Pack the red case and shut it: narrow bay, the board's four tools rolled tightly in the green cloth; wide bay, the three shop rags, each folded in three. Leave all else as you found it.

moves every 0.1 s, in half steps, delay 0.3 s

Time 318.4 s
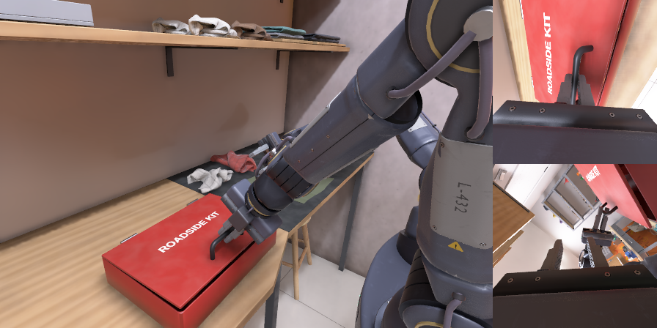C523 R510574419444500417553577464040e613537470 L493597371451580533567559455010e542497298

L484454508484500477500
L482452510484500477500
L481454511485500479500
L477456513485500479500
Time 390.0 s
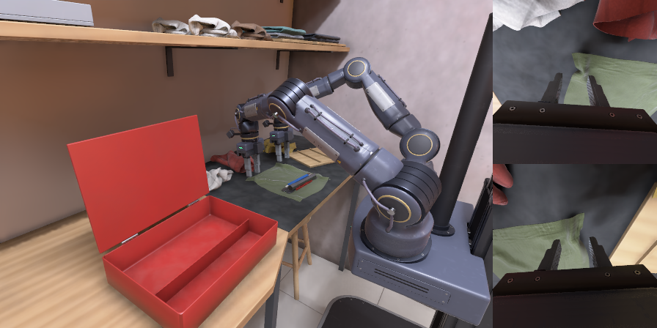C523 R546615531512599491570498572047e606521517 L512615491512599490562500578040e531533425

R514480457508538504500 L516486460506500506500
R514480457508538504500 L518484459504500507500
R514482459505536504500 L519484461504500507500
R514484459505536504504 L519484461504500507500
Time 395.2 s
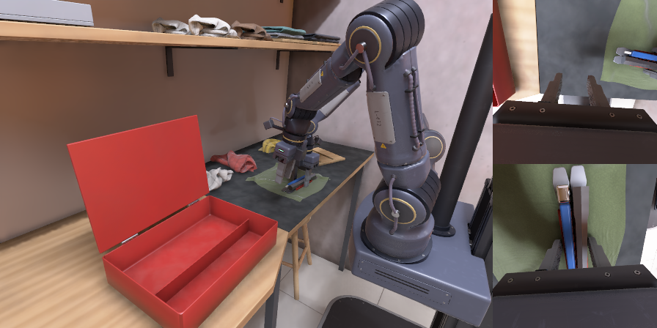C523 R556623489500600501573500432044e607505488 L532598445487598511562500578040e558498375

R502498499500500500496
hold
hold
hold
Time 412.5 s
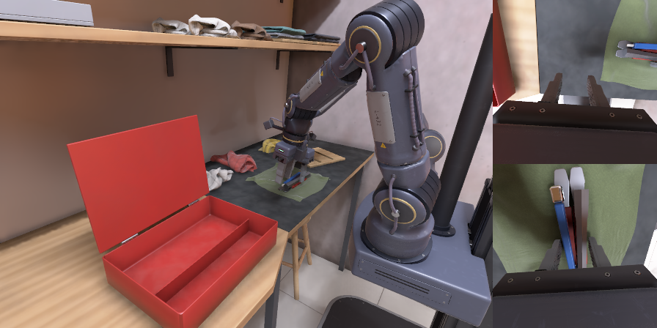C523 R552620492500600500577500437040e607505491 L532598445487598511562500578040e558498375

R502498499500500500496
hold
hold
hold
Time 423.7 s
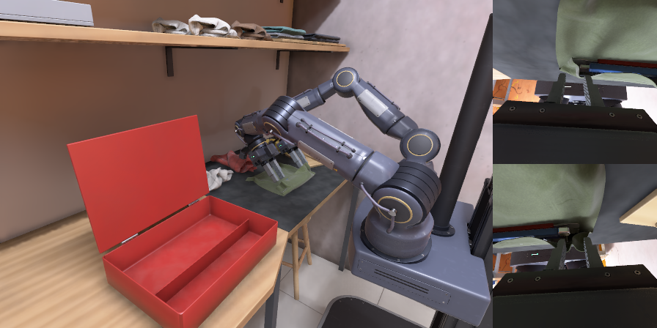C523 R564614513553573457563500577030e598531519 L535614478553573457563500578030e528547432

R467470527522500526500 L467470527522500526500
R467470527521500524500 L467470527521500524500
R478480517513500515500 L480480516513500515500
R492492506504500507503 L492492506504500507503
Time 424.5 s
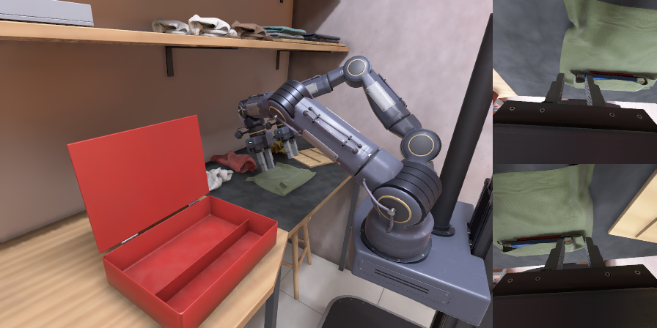C523 R554607520532591474563500577034e604521515 L525607485532591474563500578034e531536428

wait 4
R501498497
hold
hold
hold
R487510516505500504500 L483512511503500505500
R471522536508500509497 L465524526508500509497
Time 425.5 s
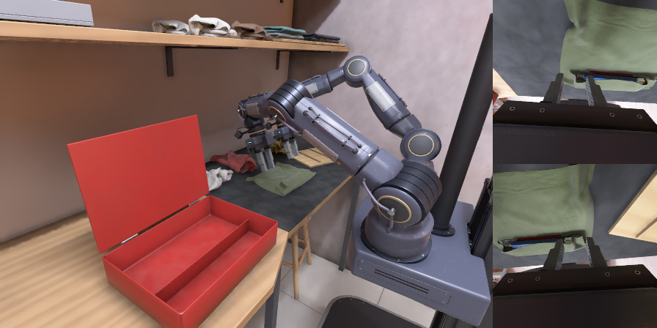C523 R554607520532591474563500577037e604521515 L525607485532591474563500578037e531536428

R465530545508500512500 L455530533509500511500
R465530545508500512500 L454530531508500512500
R469528543508500509500 L459528528508500512500
R470528537508500509500 L465528523508500509500
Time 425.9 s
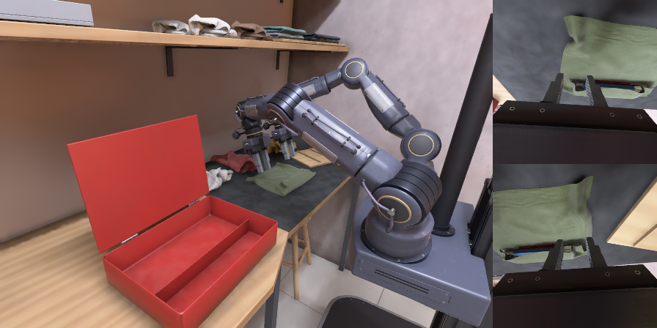C523 R550610525528593477563500577037e602523516 L521611489528593477563500578037e531538430

R480526523 L477526516
R488524511 L488524508502500503500
R495522503501500502500 L497522502
R498520501 L497520499
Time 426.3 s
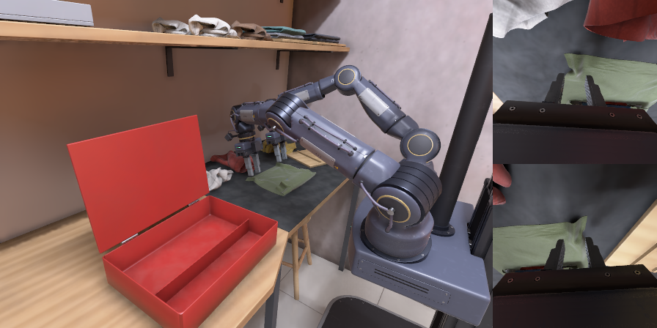C523 R544616533523596481563500577034e598529518 L513616494523596482563500578034e531545434

R500516500 L499516498
R500512500500500500495 L499512498500500500495
R501506497 L502506499
R499502496 L503502501
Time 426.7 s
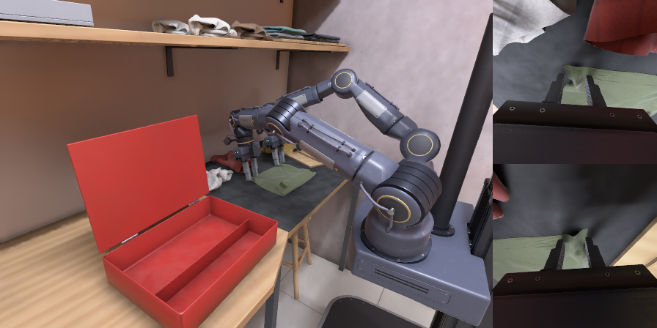C523 R542622535521596482563500577034e596532519 L511622496521596482563500578034e531548436

R499502496
R499502496500500500496 L506500501
R498502494 L506500501500500500496
R498502494500500500496 L505500504
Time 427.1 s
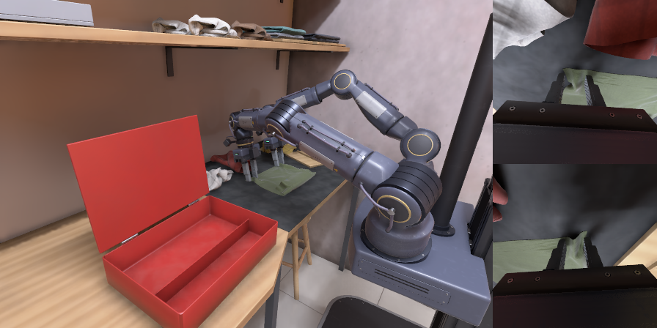C523 R542623535521596482564500577029e596533519 L511623496521596482563500578029e531550437

R497502492 L504500502502500499496
R497502492500500500496 L506500501
R496502491 L507500503500500500496
R496502491500500500496 L508500504
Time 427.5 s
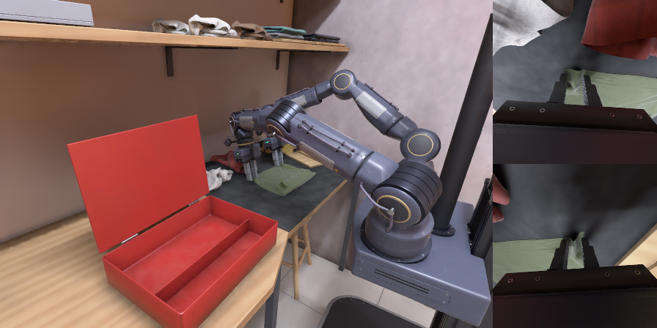C523 R542623534522596482564500577021e596533519 L511623497521596482563500578021e531550437

L505500504500500500496
R498502494500500500496
L502500499502500499497
R502502496500500500497
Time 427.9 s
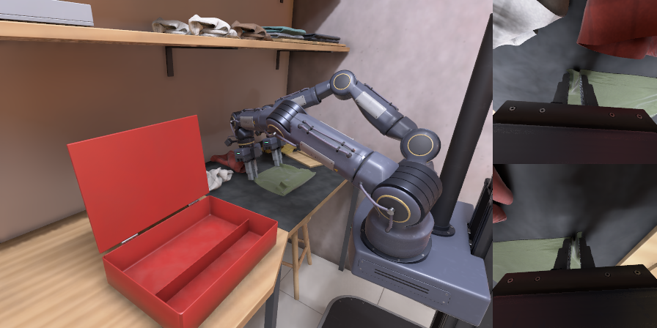C523 R541623534522596483564500577013e595533518 L512623497521596482563500578013e532550438

L501500497501500502497
R503502498500500500497
L501500497500500500497
hold
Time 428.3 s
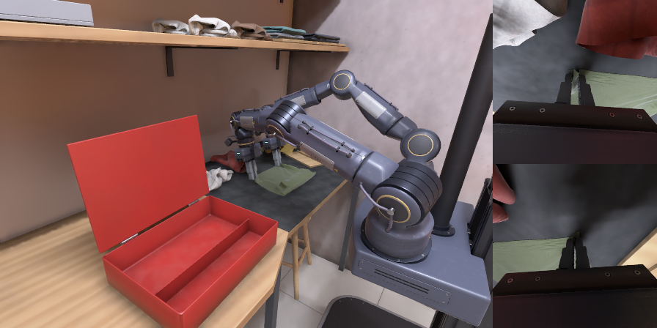C523 R540623533522596483564500577003e595533518 L512623498522596483563500578006e532550438

R503502498500500500505
hold
R503500498 L499500496
R507494496504500502500 L503492493501500504505
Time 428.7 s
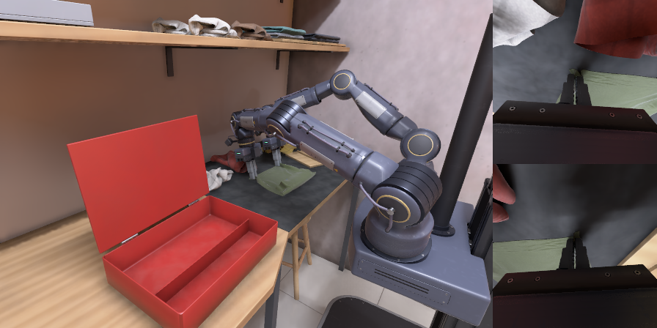C523 R540623533521596482564500577002e595533518 L512623498522596483563499578003e532550438

R512484492506500506500 L504484492504500507500
R513470494507500507500 L506470491507500510500
R511460495508500509500 L506460491508500512500
R513454491509500511500 L509452489509500513500e501448466
R518450488511500512500 L513450484511500512500
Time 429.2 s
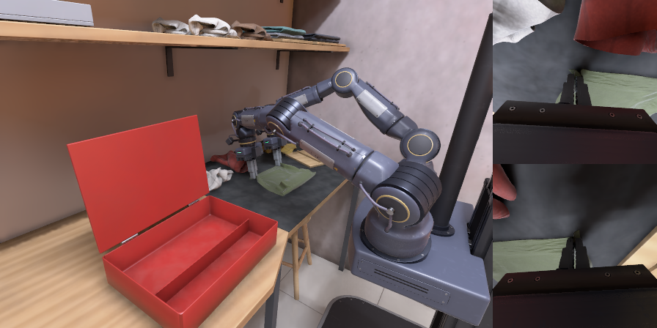C523 R541622532519597484564500577003e597530517 L513621498520597484563500577003e532547436

R522448483512500514500 L519450478511500512500
R527450479512500514500 L525450476510500515500
R534454475513500513500 L530452473511500517500
R537456473513500513500 L534456468513500515500
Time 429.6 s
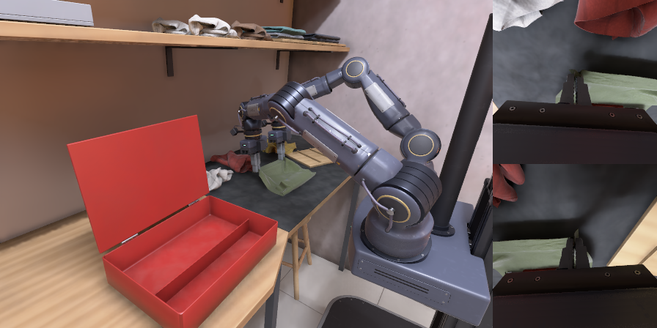C523 R544613530511599490564500577003e605521515 L515613496512599491563499577003e532536429

R541462468513500515500 L538462463513500515500
R546470464513500515500 L543468459511500517500
R551476461513500515500 L547476459511498517500
R551482461514500514500 L546482457513498515500
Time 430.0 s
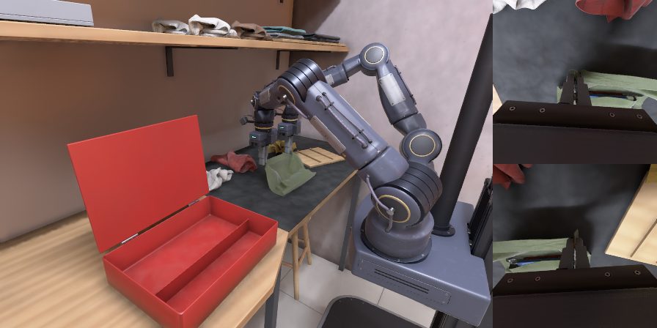C523 R550604526501600499563500577003e617509509 L521604491501600499564499577003e536522418

R551488458516500516500 L548488456514500517500
R550496459514500517500 L548496456514500517500
R548504463514500517500 L545504460512498518500
R544512468516502516500 L539512464513498520500
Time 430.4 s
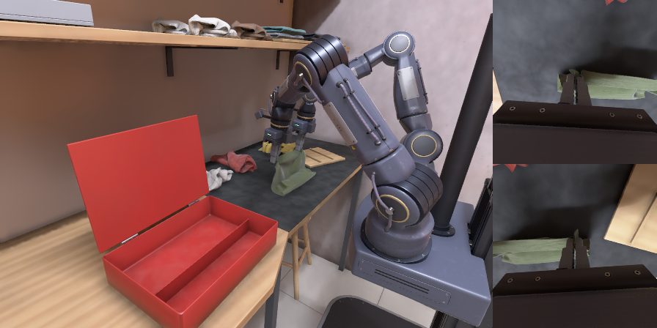C523 R559599518490599508563500577003e632501502 L530599484490599509563500577003e543510407

R539518472516502516500 L535518467515500519500
R533522473513500515500 L530520470513500515500
R526524478513500515500 L524524474512500514500e521490495
R524524482511500512500 L520524479509498513500e517492503
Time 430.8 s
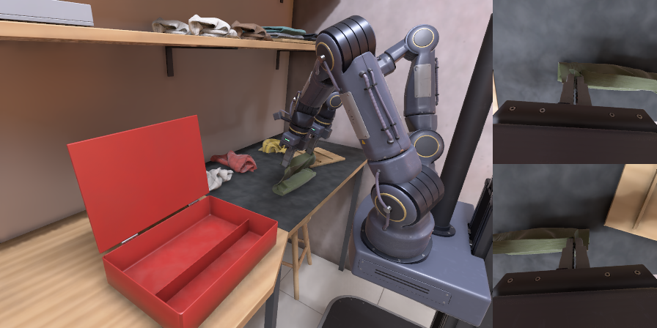C523 R568600510477596519563500577003e644497496 L540600476477596519563500577003e552502398

R515514490507500507500 L513514487506498508500
hold
L499500496
hold
